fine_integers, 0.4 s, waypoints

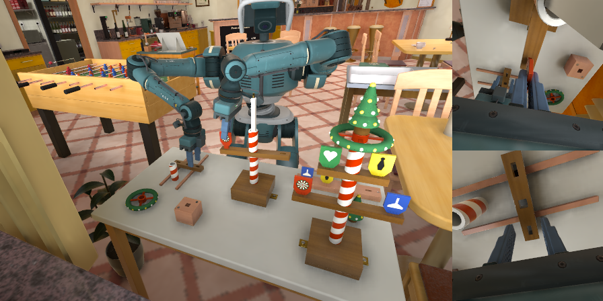R 373 -241 49, -1 -7 -100, -97 25 -1, 40. L 457 -91 209, -3 -17 -99, 98 -21 1, 5. Base. Camera 1142 64 550, -85 -19 -49, -19 98 -5
37294,-24147,4864,18909,-24410,739,4049,45676,-9145,20930,23505,19040,-1943,466,0,0,0

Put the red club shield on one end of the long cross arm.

37306,-24121,4861,19026,-24228,739,4049,45670,-9300,20138,23757,19237,-1381,27,-42,-19,4
